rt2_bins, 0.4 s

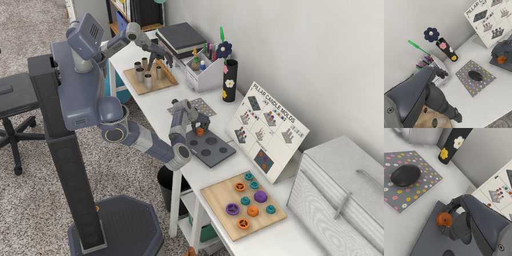R 532 63 34, 0 0 -100, 95 30 0, 32, tips 15 23 124, 24 70 125, 6 71 125, -10 43 56, -22 42 51. L 416 326 286, 0 0 -100, -100 0 0, 96, tips 15 12 123, 23 -106 124, 6 -106 125, -10 -40 66, -22 -39 60. Base. Camera -19 -1336 1323, 26 72 -65, 94 -35 -1

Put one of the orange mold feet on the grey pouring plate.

0 128 128 127 129 128 130 156 127 113 131 129 136 129 128 136 130 128 128 128 128 128 128 128 128 128 128 128 128 0 128 128 128 128 128 128 128 128 128 128 128 128 128 128 128 128 128 128
